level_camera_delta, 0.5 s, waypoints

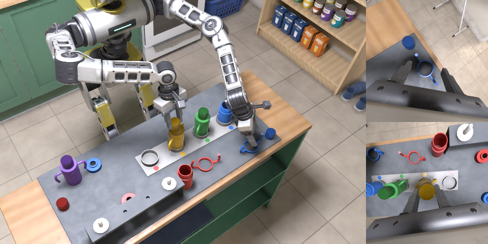R 10 997 777, 16 97 -18, -73 0 -68, 37. L 316 1093 800, 45 89 -9, -19 0 -98, 74. Base. Camera 1185, 3 79 61, 100 -4 0

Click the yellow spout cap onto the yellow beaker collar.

R507513519501499499463 L500500500 B500500500
